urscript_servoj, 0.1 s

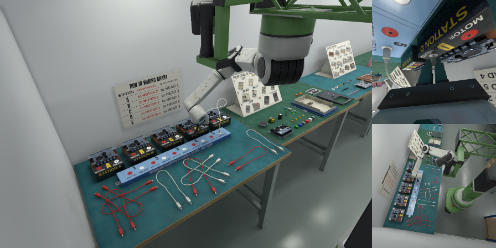R joints 29 82 -134 89 -145 72 -46, 850 -75 90, 53 -49 -69, 68 74 0, 12. Torso joints 536. Base. Camera -83 594 812, 73 -43 -53, -54 -84 -5
servoj([0.5145, 1.4319, -2.3342, 1.5534, -2.5388, 1.2635, -0.8050])
rq_move(222)
set_torso([0.536])
set_base([0.000, 0.000, 0.0000])

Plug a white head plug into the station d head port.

servoj([0.5217, 1.4169, -2.3358, 1.5207, -2.5323, 1.2202, -0.8225])
rq_move(255)
